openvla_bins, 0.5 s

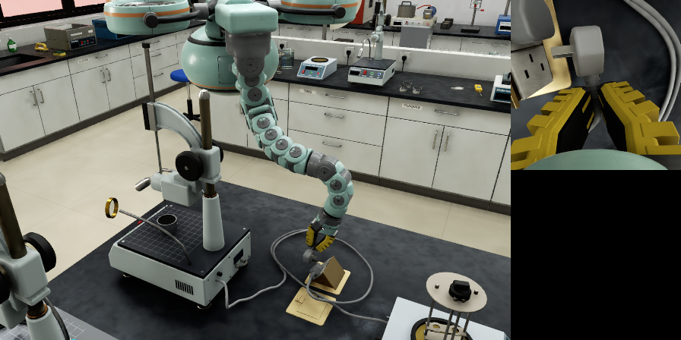R 185 226 1326, -33 82 46, -83 -49 27, 4. Camera 879, -1 -89 -46

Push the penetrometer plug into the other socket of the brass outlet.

128 147 138 128 128 127 10
